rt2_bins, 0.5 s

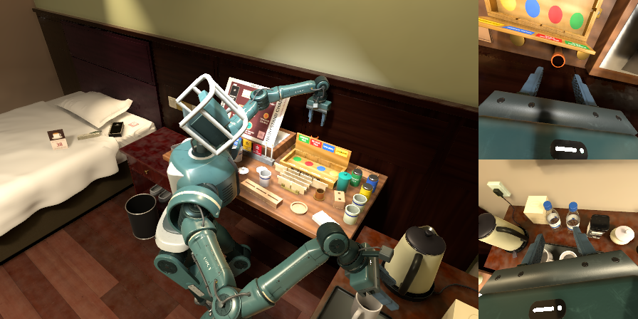R 593 -433 559, 75 -14 -64, -18 -98 1, 56. L 492 555 498, 4 8 -100, -87 50 1, 57. Base. Camera 288 -896 1239, -11 81 -57, 99 14 0

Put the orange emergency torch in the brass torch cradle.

0 128 128 128 128 128 128 126 131 133 65 128 128 128 122 128 128 128
